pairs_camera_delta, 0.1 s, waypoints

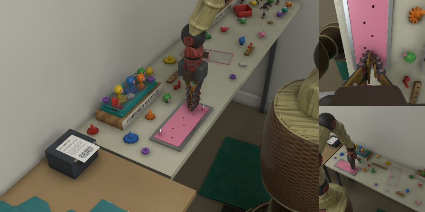R 120 -10 1445, 4 78 62, -86 -30 42, 5. Base. Camera 931, -2 -78 -62

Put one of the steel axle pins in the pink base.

position x=+0 y=+3 z=+3 rotation rx=-0.6 ry=-0.1 rz=+0.4 grip=-5 | base forward=+0 left=+0 turn_left=+0.0
